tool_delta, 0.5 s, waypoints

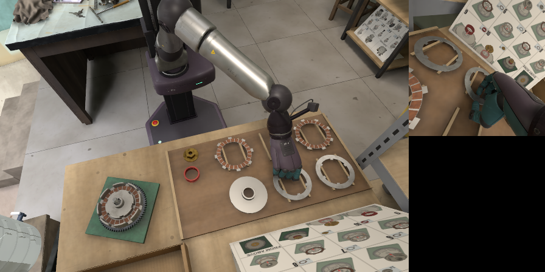R 202 681 300, 0 100 -1, 28 -1 -96, 7, tips 17 31 107, 18 61 108, 6 43 74, -10 40 66, -22 39 59. Camera 689, -5 84 54, 100 6 0

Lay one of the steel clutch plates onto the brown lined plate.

R500500500500500500494t501503498i501494498m500500496r500500496l501500497
